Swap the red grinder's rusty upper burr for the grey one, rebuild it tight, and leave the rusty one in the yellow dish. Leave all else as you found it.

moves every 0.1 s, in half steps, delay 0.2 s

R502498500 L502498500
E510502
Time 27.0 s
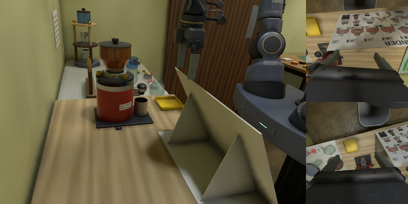C525 R545538482500600500513500401110e618454499 L529548408500600500513500401110e591460371

E534505
E568511
E602516
E624520
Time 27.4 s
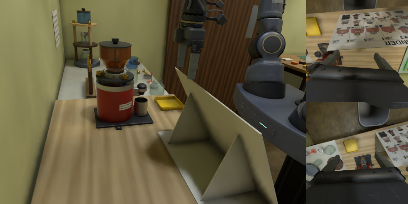C525 R545538483500600500513500401110e618454499 L528548409500600500513500401110e591460371

E630521
E618519
E590514
hold
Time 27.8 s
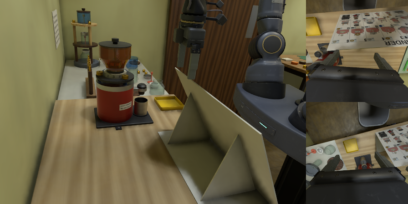C525 R545538483500600500513500401110e618454499 L529548409500600500513500401110e591460371

hold
hold
hold
hold
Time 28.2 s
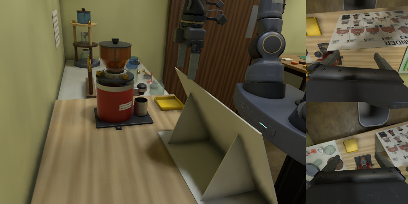C525 R545538483500600500513500401110e618454499 L529548409500600500513500401110e591460371

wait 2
B501498498
B507491493
R503500499 B517479483
B526467474
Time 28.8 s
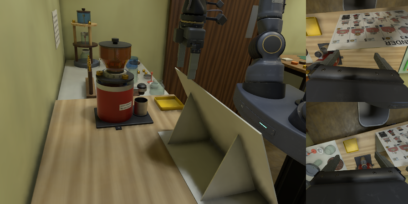C525 R545538483500600500513500401110e618454499 L528548409500600500513500401110e590460371

L497502505 B532457466
B536451462
B536451462
B533456465
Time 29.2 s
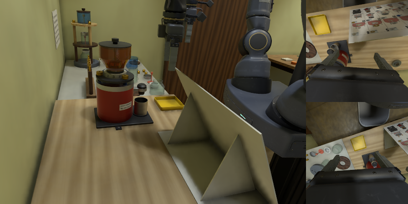C525 R536538506500600500504500400110e610454516 L513548434500600500504500400110e571460391

B527464471
B520474479
B509488490
hold
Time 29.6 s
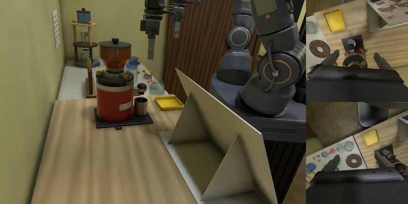C525 R531538528500600500496500400110e606454529 L501548458500600499496500400110e558460408

hold
hold
hold
hold
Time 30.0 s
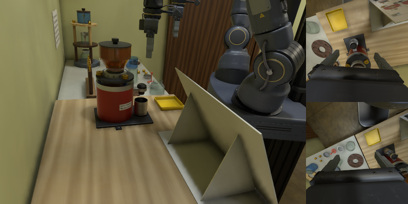C525 R531538530500600500495500400110e605454533 L501548460500600500495500400110e555460412

hold
hold
R494512498504496512500 L494494470502516507500
R486526497510490525500 L485490439502532511500
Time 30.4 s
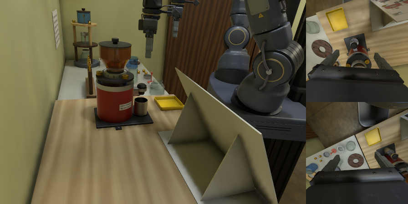C525 R530538530500600500495500400110e605454533 L501548461500600500495500400110e555460412

R478536491514484535500 L477486410504546517500
R469536486512480541500 L476486401505550519500
R457534477509474549500 L473484393507554520500
R448528469505470553500 L474484396510556519500
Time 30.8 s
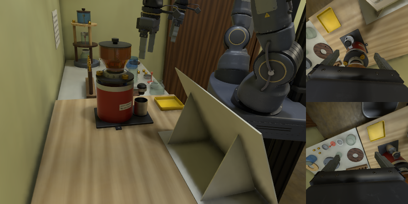C525 R526545529478597506504507400110e609454531 L496546445490599504467500405110e560457399

R437518452499466558500 L474484396510558519500
R435510441495466556500 L477484403511554517500
R450500446492472544500 L486488432508538512500
R471496463492482527500 L494494466504520506500
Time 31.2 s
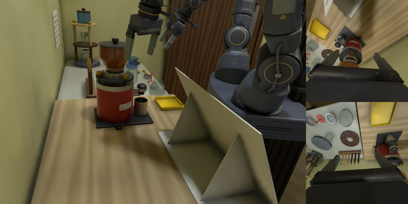C525 R515549522447585500520512403110e610454531 L491543427482597515437500422110e566456387

R482494476494488517500 L498496484501510503500
R483496478496488516500 L499496487501508503500
R481496478496490516500 L499496485503508503500
R483494476494490515500 L499496485504508501500
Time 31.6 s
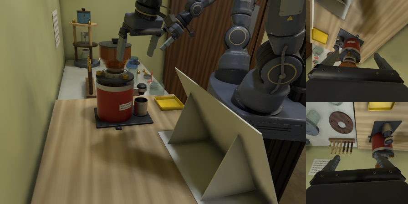C525 R508549514432572487531513406110e606454533 L489542419481596521426500433110e569457381

R485494477494490515500 L499496485502508501500
R479494471493486519500 L498496489501508503500
R462488449485474528500e437500501 L500498494
R445484425474462539500e396504496
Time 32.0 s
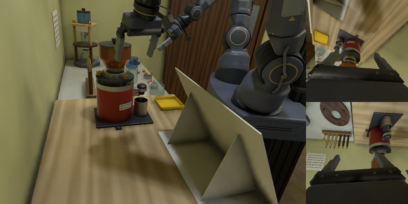C525 R505548510426565481535513407110e603455534 L489542416481595524423500437110e570457380

R438486410467454545500
R447498421467456541500
R456508442467462535500
R468522455468464528500
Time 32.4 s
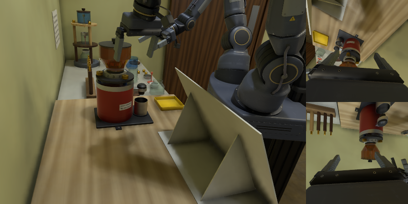C525 R494546495421540452555509417110e585456533 L489542416480595524422500438110e570457380

R481536467468466522500
R490546475470468516500
R500548483473472513500
R506544490479478509500
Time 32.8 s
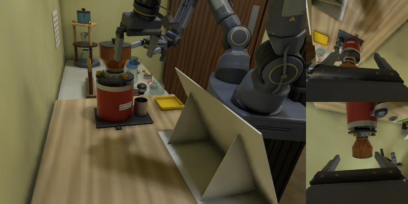C525 R488552487432513428573504432110e556468536 L489542416480595524422500438110e570457380

R506528496488488504500
hold
hold
hold
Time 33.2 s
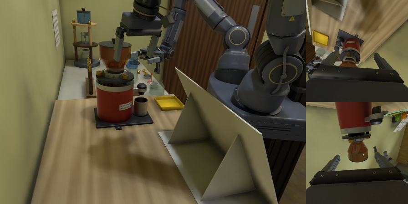C525 R488560485442500419581500442110e541484541 L489542416480595524422500438110e570457380

hold
hold
R503498499
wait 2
R500498496500498500497
R484502475
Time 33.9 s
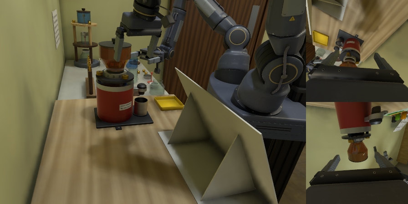C525 R488559485442500419581500442110e541484541 L489542416480595524422500438110e570457380

R468508449
R454512431
R450514425
R452510430500502500497
